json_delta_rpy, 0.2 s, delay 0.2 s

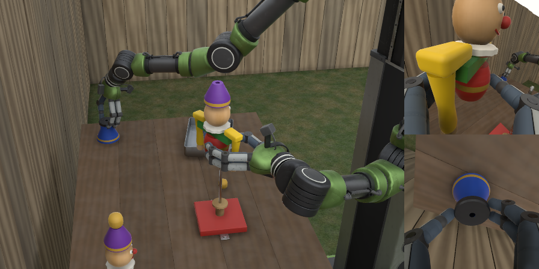R 584 -644 71, 22 7 -97, -25 97 1, 49, tips 0 -33 145, 12 33 146, -12 33 147. L 504 76 372, 60 -80 0, -80 -60 0, 47, tips 0 33 145, 12 -32 146, -12 -32 146. Base. Camera 936 952 991, -35 -78 -52, -91 41 0

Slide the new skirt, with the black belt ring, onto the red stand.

{"right": {"grip": 0.47}, "left": {"grip": 0.26, "thumb": {"thumb_x": 0.0, "thumb_y": 0.0, "thumb_z": 1.0}, "middle": {"middle_x": 0.0, "middle_y": 1.1, "middle_z": -0.1}}}
